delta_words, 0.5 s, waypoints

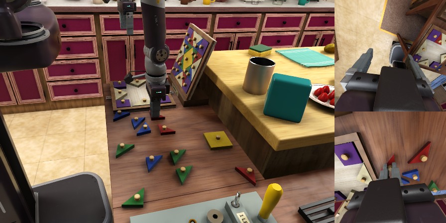R -21 476 707, 0 100 0, 26 0 -97, 12. L -174 305 1134, 1 100 0, 42 0 -91, 94. Base. Camera 502, 3 55 83, 100 -5 0

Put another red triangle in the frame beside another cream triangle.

R left 9 up 36 away 19 tipaway 0 close 12 L right 0 tipleft 1 B500500500
